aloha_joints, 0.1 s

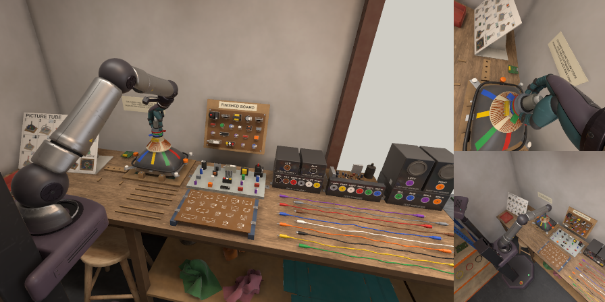R joints 21 49 22 62 21 56 -77, 687 3 251, 1 0 -100, 53 85 1, 41, tips 15 17 124, 24 73 125, 6 73 124, -9 41 57, -21 40 52. Torso joints 683. Base. Camera -336 -544 708, 87 16 -46, 20 -98 3
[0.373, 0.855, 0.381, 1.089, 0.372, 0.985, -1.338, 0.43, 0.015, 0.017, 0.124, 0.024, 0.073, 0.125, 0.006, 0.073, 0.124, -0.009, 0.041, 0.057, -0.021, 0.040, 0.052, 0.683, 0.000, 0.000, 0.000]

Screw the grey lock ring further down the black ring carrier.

[0.364, 0.838, 0.354, 1.169, 0.392, 0.863, -1.265, 0.28, 0.019, 0.060, 0.109, 0.022, 0.052, 0.119, 0.005, 0.054, 0.117, -0.010, 0.042, 0.056, -0.021, 0.041, 0.051, 0.682, 0.000, 0.000, 0.000]
